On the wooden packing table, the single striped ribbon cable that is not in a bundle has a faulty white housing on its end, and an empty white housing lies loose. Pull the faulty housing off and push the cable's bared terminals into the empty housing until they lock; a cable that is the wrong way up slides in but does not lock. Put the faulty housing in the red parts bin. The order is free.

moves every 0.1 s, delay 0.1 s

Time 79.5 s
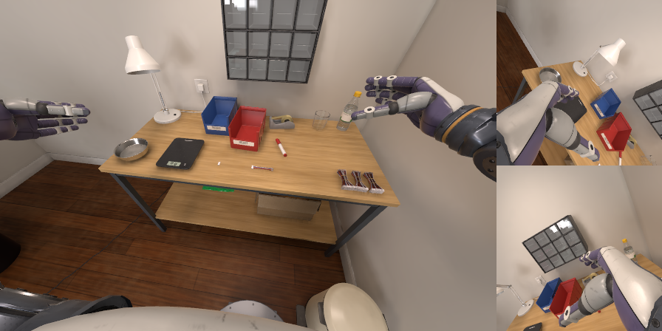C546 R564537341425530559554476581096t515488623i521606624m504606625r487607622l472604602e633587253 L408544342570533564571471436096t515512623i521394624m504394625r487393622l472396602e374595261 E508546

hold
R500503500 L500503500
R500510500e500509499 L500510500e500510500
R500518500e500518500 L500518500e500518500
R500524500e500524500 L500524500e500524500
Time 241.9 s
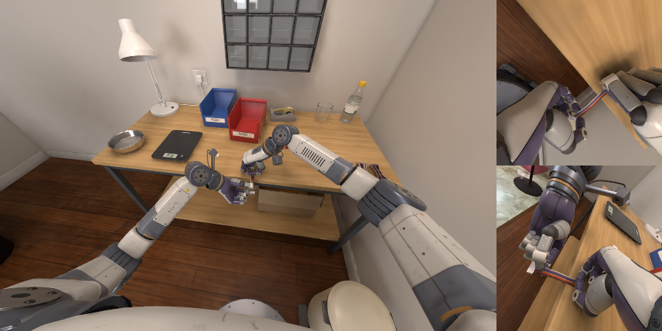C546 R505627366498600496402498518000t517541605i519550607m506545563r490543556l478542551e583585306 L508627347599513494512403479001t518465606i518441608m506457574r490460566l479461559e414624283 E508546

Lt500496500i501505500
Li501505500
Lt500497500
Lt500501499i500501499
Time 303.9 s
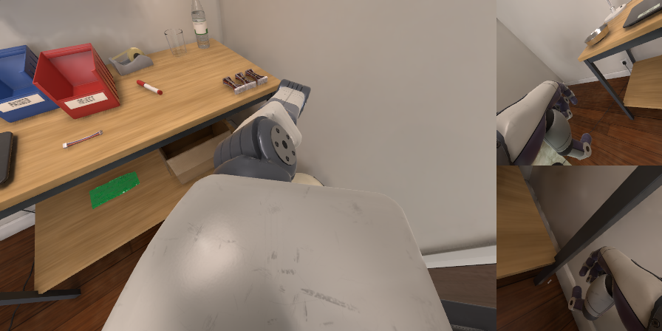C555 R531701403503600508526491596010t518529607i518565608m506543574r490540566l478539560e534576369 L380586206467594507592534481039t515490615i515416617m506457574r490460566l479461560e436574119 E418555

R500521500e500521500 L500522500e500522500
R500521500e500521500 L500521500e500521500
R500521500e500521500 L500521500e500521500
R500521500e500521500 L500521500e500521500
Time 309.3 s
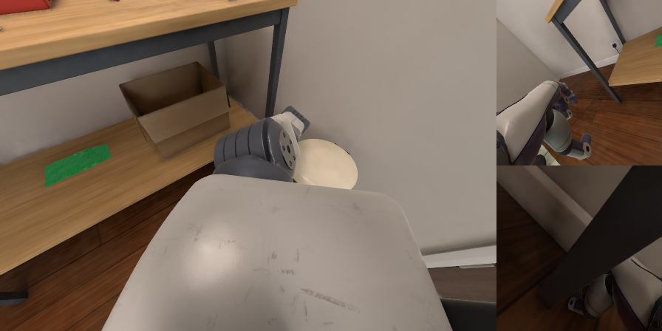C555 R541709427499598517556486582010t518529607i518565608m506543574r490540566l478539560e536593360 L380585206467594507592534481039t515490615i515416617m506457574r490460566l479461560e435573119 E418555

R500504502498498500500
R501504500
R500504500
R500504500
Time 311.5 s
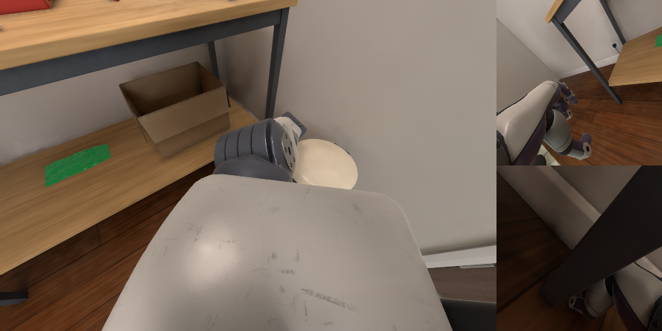C555 R541712427498599515554488583007t518531607i518562607m506544569r490540561l479540555e535597358 L380585206467594507592534481039t515490615i515416617m506457574r490460566l479461560e435573119 E418555

R502495496498499498500
R503490491497498496500m500500497r500501497l500501498
R504488487495496493500
R504492483494494492500
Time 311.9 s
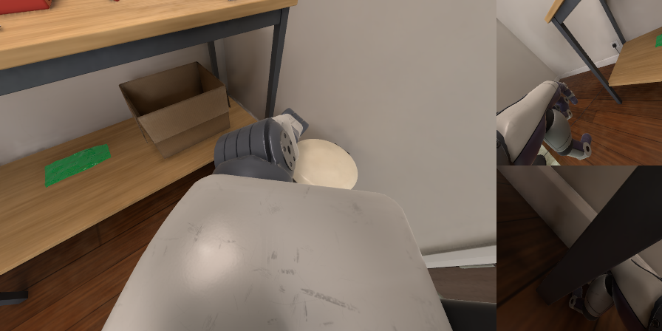C555 R542710425501599513553488584007t517531607i518562608m506544565r490540559l479540553e536594359 L380585206467594507592534481039t515490615i515416617m506457574r490460566l479461560e435573119 E418555

R502494482495491493500m500501498r500501499l500501499
R497495481496488495500
R492495482498488498500
R489496482499489501500r499501499
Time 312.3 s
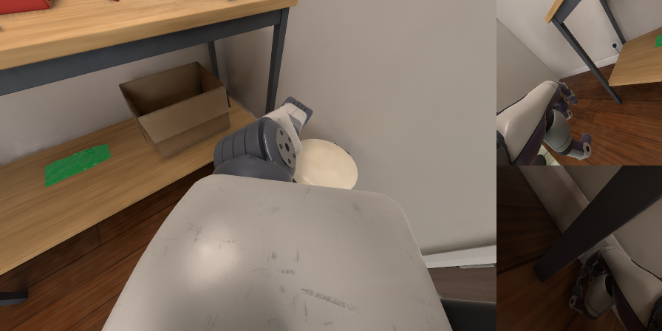C555 R543707419509599508544489589007t517531607i518562608m506544563r490541557l478541552e538586363 L380585206467594507592534481039t515490615i515416617m506457574r490460566l479461560e435573119 E418555

R488497483500492502500
R488498483500494502500
R487498484500496503500
R487498484500497503500
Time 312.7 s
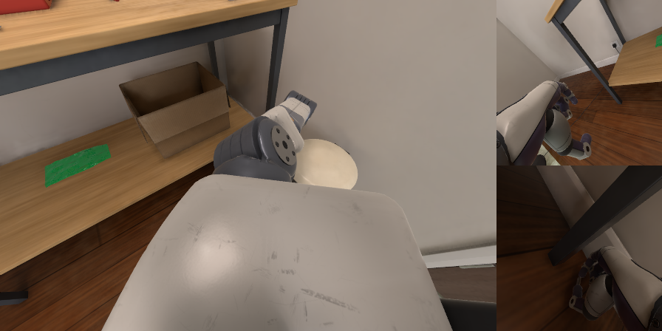C555 R538706411507599508530490595007t517531607i518562608m506545562r490542556l478542551e540582364 L380585206467594507592534481039t515490615i515416617m506457574r490460566l479461560e435573119 E418555

R488498486500498503500
R490499488500498503500
R493500491
R495500493500499501500
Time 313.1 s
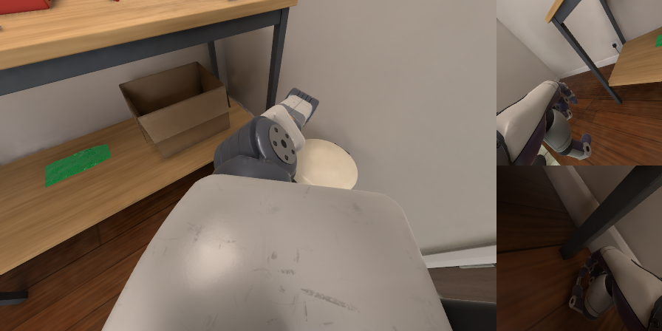C555 R533705405503600508527491596007t517531607i518562608m506545562r490542556l478542551e541580364 L380585206467594507592534481039t515490615i515416617m506457574r490460566l479461560e435573119 E418555

hold
hold
hold
R500499500 L500499500
R500497500 L500497500
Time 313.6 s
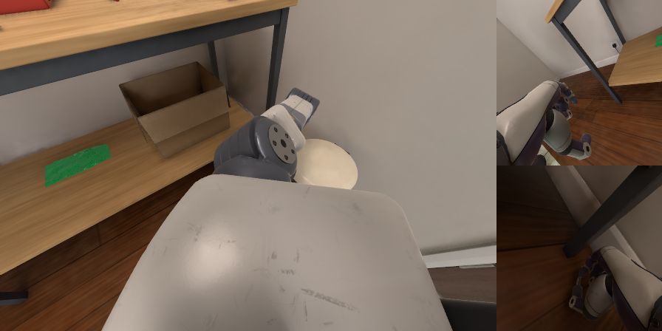C555 R531705403502600509526491596007t517531607i518562608m506545562r490542556l478542551e541580364 L380585206467594507592534481039t515490615i515416617m506457574r490460566l479461560e435573119 E418555

R500494500e500494500 L500494500e500494500
R500490500e501490499 L500490500e501489500
R500487500e501487499 L500487500e501485500
R500484500e500484499 L500484500e500483500
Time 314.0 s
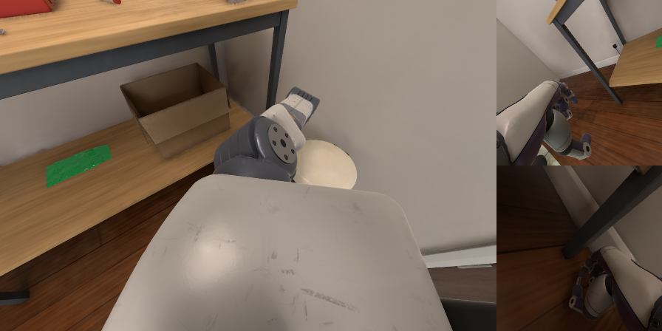C555 R531705403502600509526491596007t517531607i518562608m506545562r490542556l478542551e541580364 L380584206467594507592534481039t515490615i515416617m506457574r490460566l479461560e435573119 E418555

R500481500e500480500 L500480500e500480500
R500477500e500477501 L500477500e500478500
R500474500e499473502 L500474500e499477501
R500472500e499472503 L500473500e499475501
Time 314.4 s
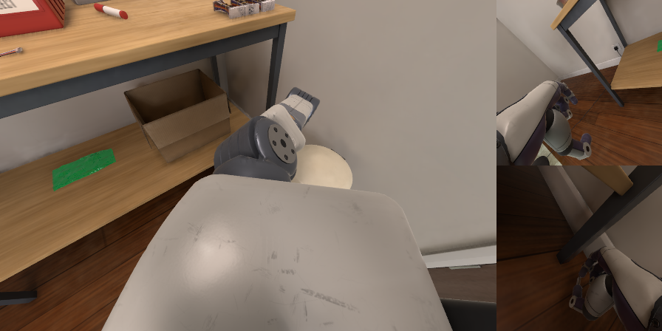C555 R531704403502600509526491596007t517531607i518562608m506545562r490542556l478542551e541580364 L380584206467594507592534481039t515490615i515416617m506457574r490460566l479461560e435573119 E418555

R500474500e500474501 L500474500e499476500
R500476500e500476501 L500476500e500476500
R500478500e500478500 L500478500e500478500
R500478500e500478500 L500478500e500478500
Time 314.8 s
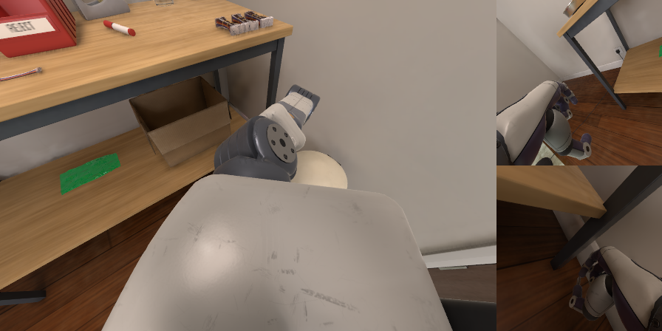C555 R531703403502600509526491596007t517531607i518562608m506545562r490542556l478542551e540578365 L380583206467594507592534481039t515490615i515416617m506457574r490460566l479461560e435573120 E418555

R500478500e500478500 L500477500e500478500
R500479500e500479499 L500479500e500478500
R500479500e500479500 L500479500e500478500
R500479500e500479500 L500479500e500479500
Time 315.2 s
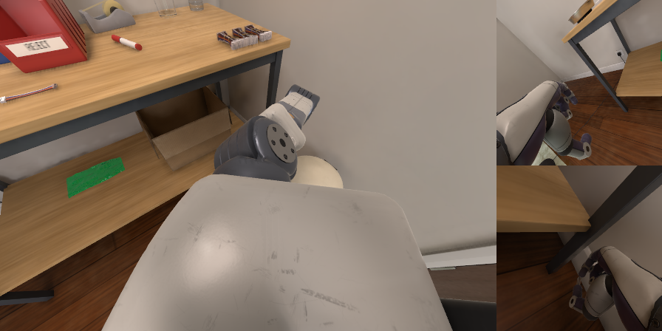C555 R531703403502600509526491596007t517531607i518562608m506545562r490542556l478542551e540578365 L380583206467594507592534481039t515490615i515416617m506457574r490460566l479461560e435573120 E418555

R500479500e500479500 L500479500e500479500
R500479500e500479499 L500480500e500479500
R500478500e500478500 L500478500e500478500
R500478500e500478500 L500477500e500478500
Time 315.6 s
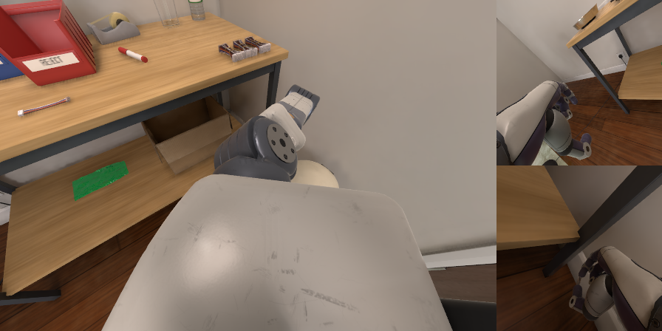C555 R532703403502600509526491596007t517531607i518562608m506545562r490542556l478542551e540578365 L380583206467594507592534481039t515490615i515416617m506457574r490460566l479461560e435573120 E418555

R500478500e500478500 L500478500e500478500
R500479500e500479499 L500479500e500478500
R500477500e500477500 L500478500e500477500
R500477500e500477500 L500477500e500477500
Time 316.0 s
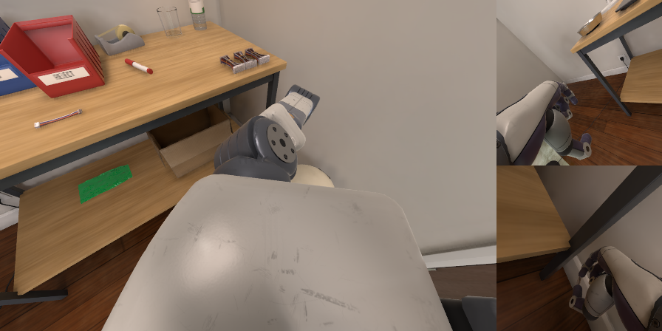C555 R532703403502600509526491596007t517531607i518562608m506545562r490542556l478542551e540578365 L380583206467594507592534481039t515490615i515416617m506457574r490460566l479461560e435573120 E418555

R500478500t502506497i501495498r500501500e500478500 L500478500e500478500
R500479500e500479499 L500479500e500479500
R500478500e500477500 L500477500e500477500
R500477500e500478500 L500477500e500477500
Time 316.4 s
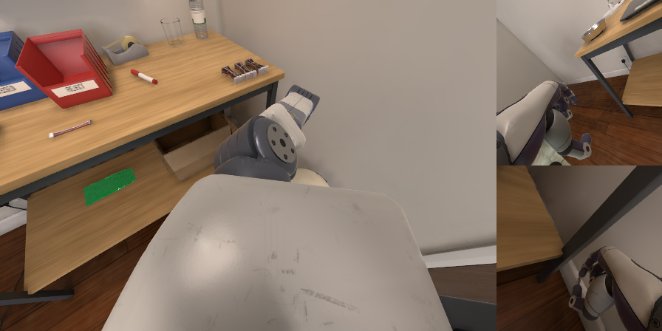C555 R532703403502600509526491596007t518531607i518562608m506545562r490543556l478542551e540579365 L380583206467594507592534481039t515490615i515416617m506457574r490460566l479461560e435573120 E418555

R499477500e500477500 L500477500e500477500
R500476500e500476500 L500477500e500477500
R500476500e500476500 L500476500e500476500
R500477500e500477500 L500477500e500477500
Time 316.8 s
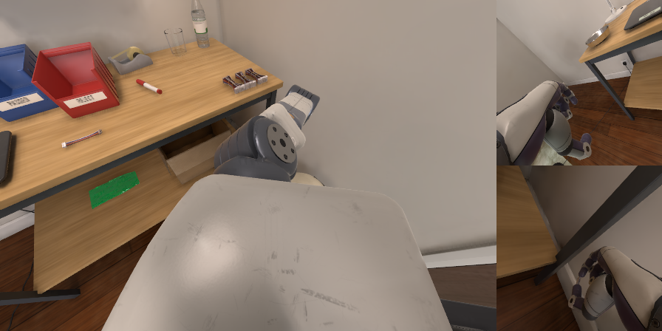C555 R531703403502600508526491596007t519531606i518562608m506545562r490543556l478542551e540577365 L380583206467594507592534481039t515490615i515416617m506457574r490460566l479461560e435571120 E418555

R500478500e500478500 L500477500e500477500
R500478500e500478500 L500478500e500477500
R500478500e500478500 L500478500e500478500
R500479500e500479500 L500479500e501479500
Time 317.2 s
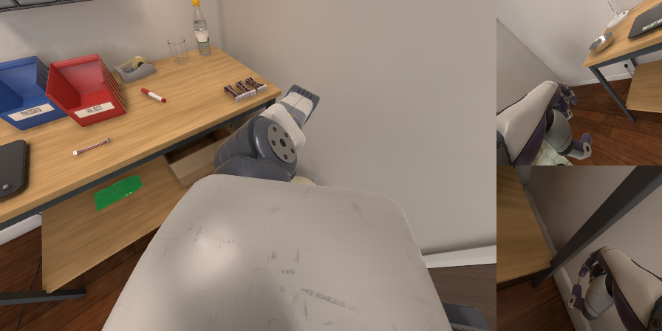C555 R532703403502600508526491596007t519531606i518562608m506545562r490543556l478542551e540577365 L380583206467594507592534481039t515490615i515416617m506457574r490460566l479461560e435571120 E418555

R500478500e500478500 L500478500e500478500
R500478500e500478500 L500478500e500478500
R500477500e500477500 L500477500e500478500
R500477500e500477500 L500477500e500477500
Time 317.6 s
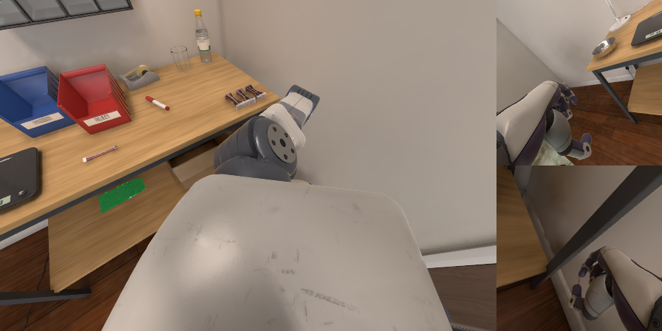C555 R531703403502600508526491596007t519531606i518562608m506545562r490543556l478542551e540577365 L380583206467594507592534481039t515490615i515416617m506457574r490460566l479461560e435572120 E418555

R500477500e500477500 L500477500e500477500
R500478500t500505498e501478499 L500478500e500477500
R500480500e501480498 L500480500e501478499
R500483500e501484497 L500483500e502479499
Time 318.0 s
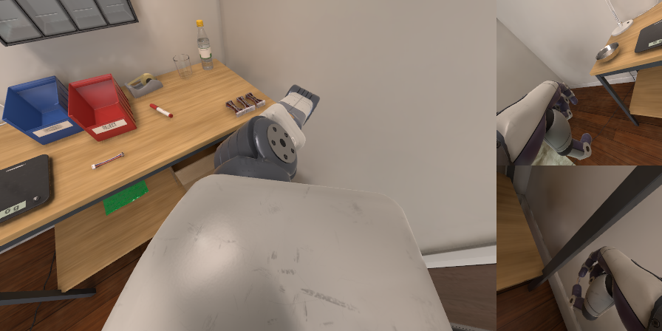C555 R532703403502600509526491596007t519531606i518562608m506545562r490543556l478542551e540577365 L380583206467594507592534481039t515490615i515416617m506457574r490460566l479461560e435572120 E418555

R500487500e501487497 L500487500e502484499
R500490500e501490499 L500490500e501489499
R500494500e500493500 L500494500e500494500
hold
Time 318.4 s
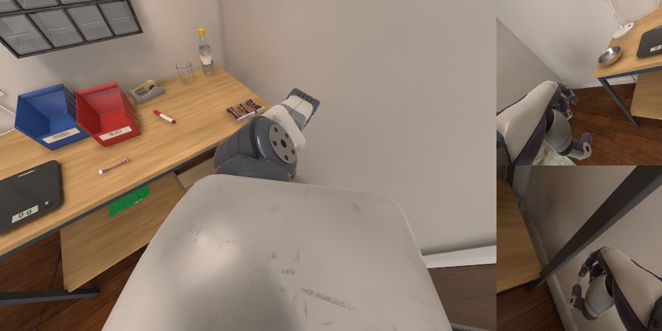C555 R531705403502600508526491596007t519531607i518562608m506545562r490543556l478542551e541580364 L380585206467594507592534481039t515490615i515416617m506457574r490460566l479461560e435573119 E418555

R500498500 L500498500
hold
hold
hold
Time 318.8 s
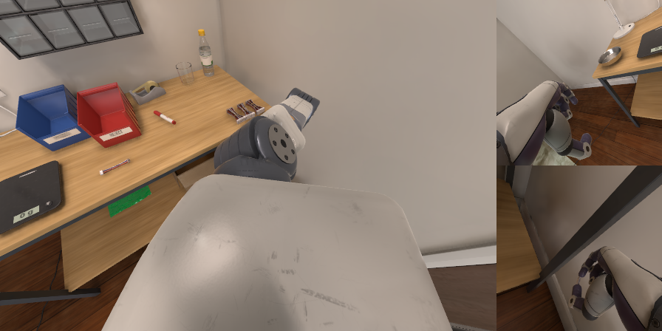C555 R531705403502600509526491596007t519531607i518562608m506545562r490543556l478542551e541580364 L380585206467594507592534481039t515490615i515416617m506457574r490460566l479461560e435573119 E418555

E502499
E518495
E548486
E582476
E608468
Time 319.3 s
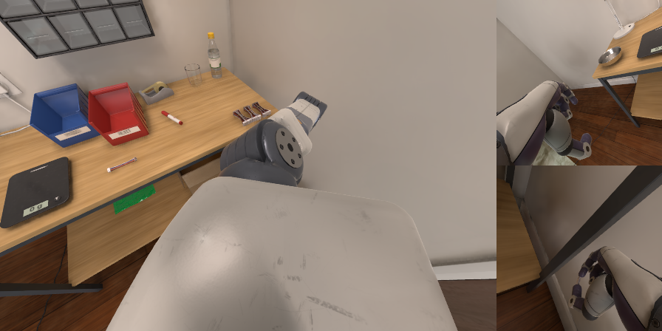C554 R544705400503600508533491594007t519531607i518562608m506545562r490543556l478542551e550581361 L378585214467594509590534474039t515490615i515416617m506457574r490460566l479461560e427574124 E422554

Rt499505498 E621464
E616466
E594473
E559483
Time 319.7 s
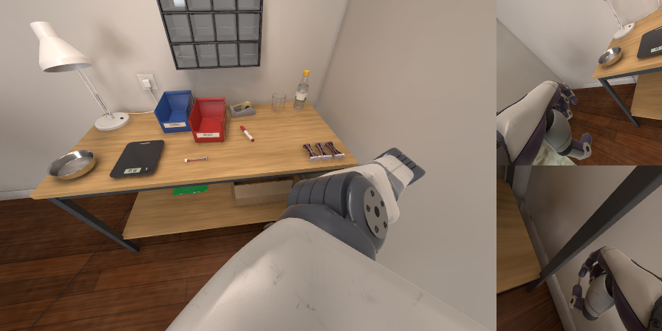C545 R616707359506600506573491567007t518531607i518562608m506545562r490543556l478542551e603583321 L382587273476594524568534435039t515490615i515416617m506457574r490460566l479461560e383576171 E450545

hold
hold
hold
hold
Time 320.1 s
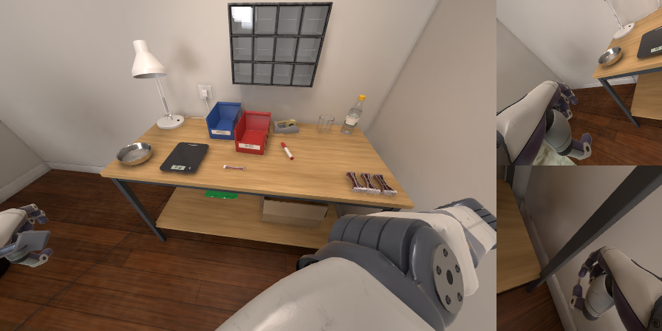C542 R639708333507600505585491551007t517532607i518562608m506545562r490543556l478542551e618584298 L392588296481594528553534422039t515490615i515416617m506457574r490460566l479461560e372577195 E462542

hold
hold
R480492492500493498500
R460484484500485496500
R449479480499482496500
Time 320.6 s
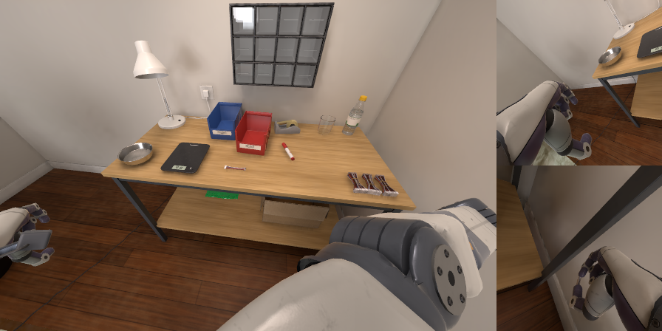C542 R634706331509599505582490556007t517532607i518562608m506545562r490543556l478542551e619583298 L392588296481594528553534422039t515490615i515416617m506457574r490460566l479461560e372577196 E462542

R448479482499483496500e501489507
R448478485500485496500e500492508
R448478488501486497500
R447477490501487498500
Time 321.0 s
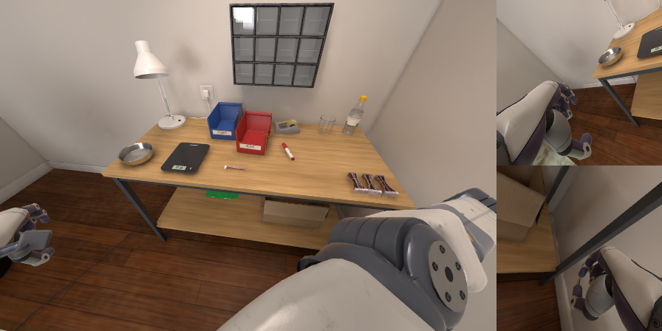C542 R614697324514599507567486573007t517532607i518562608m506545562r490543556l478542551e620578301 L392588296481594528553534422039t515490615i515416617m506457574r490460566l479461560e372577196 E462542

R446477491501489499500
R447477493501490499500
R448477494501490499500
R447477496502491499500e497512498
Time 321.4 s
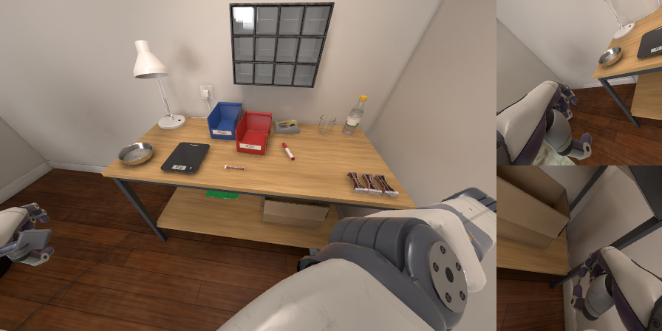C542 R592688321514598510554484582007t517531607i518562608m506545562r490543556l478542551e619578301 L392588296481594528553534422039t515490615i515416617m506457574r490460566l479461560e372577196 E462542

R447476497502491499500
R447474498502491500500
R449474497502492500500
R450472498502492500500
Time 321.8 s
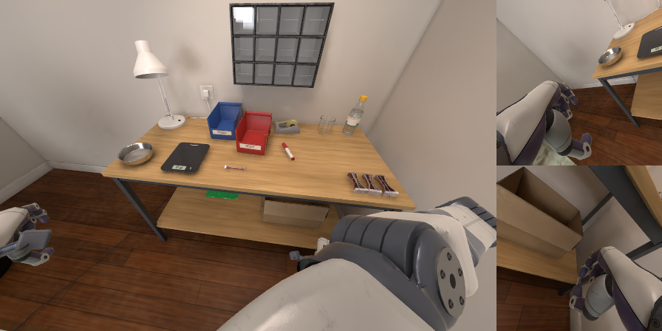C542 R574679320514598514544481588007t517531607i518562608m506545562r490543556l478542551e618584300 L392588296481594528553534422039t515490615i515416617m506457574r490460566l479461560e372577196 E462542

R450470500502492500500
R452468502502492500500
R453469503502493501500
R451472506502493501500e480532499
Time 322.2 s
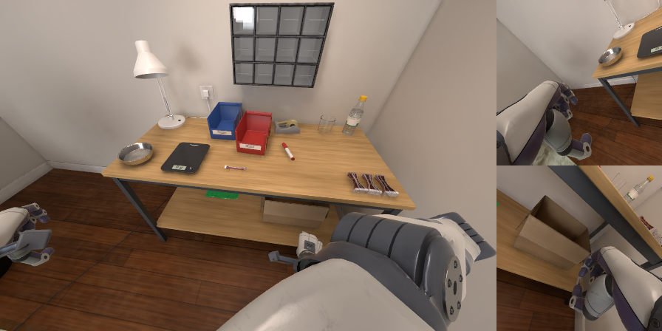C542 R551665320513597519533478592007t517531607i518562608m506545562r490543556l478542551e615593296 L392588296481594528553534422039t515490615i515416617m506457574r490460566l479461560e372577196 E462542

R450477509503493501500e474537500
R448480512503493501500e469542494
R449481513502494502500e465545482
R450477515502495502500e460546474
